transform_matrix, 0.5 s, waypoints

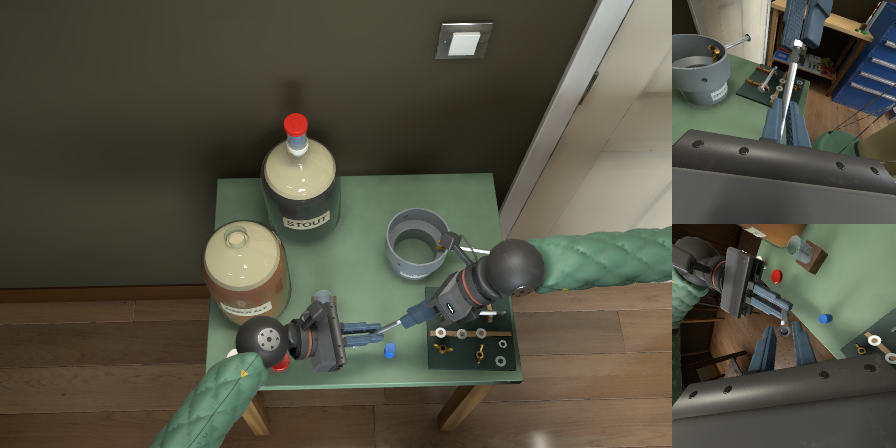R 635 176 201, 0 70 -71, 57 -58 -58, 22. L 636 239 141, 0 -94 -34, -100 0 0, 8. Base. Camera 299 372 1297, 44 -8 -90, -19 -98 0
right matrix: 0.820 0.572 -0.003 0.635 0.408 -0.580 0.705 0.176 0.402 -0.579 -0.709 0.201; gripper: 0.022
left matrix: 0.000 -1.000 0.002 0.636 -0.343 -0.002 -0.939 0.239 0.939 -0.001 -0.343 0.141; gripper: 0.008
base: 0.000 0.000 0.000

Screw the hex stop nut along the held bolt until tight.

right matrix: 0.828 0.560 0.001 0.635 0.398 -0.590 0.702 0.177 0.394 -0.581 -0.712 0.201; gripper: 0.000
left matrix: 0.000 -1.000 0.002 0.636 -0.342 -0.002 -0.940 0.238 0.940 -0.001 -0.342 0.141; gripper: 0.000
